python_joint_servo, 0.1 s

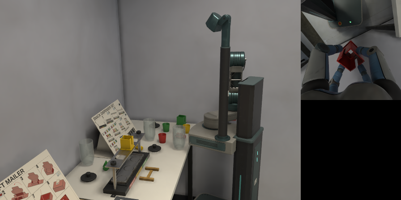R joints 117 -49 -20 146 0 53 -16, 60 -330 170, 0 0 -100, 61 -79 0, 71, tips 0 -45 158, 36 0 162, 0 45 158, -35 0 162. Torso joints 583. Base. Camera -641 1681 851, 56 -78 -28, -82 -57 -4
arm.servo_j([2.037, -0.849, -0.345, 2.557, -0.008, 0.930, -0.273])
arm.gripper.move(0.071)
arm.move_thumb(0.000, -0.045, 0.158)
arm.move_index(0.036, 0.000, 0.162)
arm.move_middle(0.000, 0.045, 0.158)
arm.move_ring(-0.035, 0.000, 0.162)
torso.move(0.583)
base.move(0.000, 0.000, 0.000)

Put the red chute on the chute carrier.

arm.servo_j([2.037, -0.849, -0.345, 2.556, -0.008, 0.930, -0.273])
arm.move_index(0.028, 0.000, 0.160)
arm.move_ring(-0.028, 0.000, 0.160)
base.move(0.002, 0.000, -0.019)
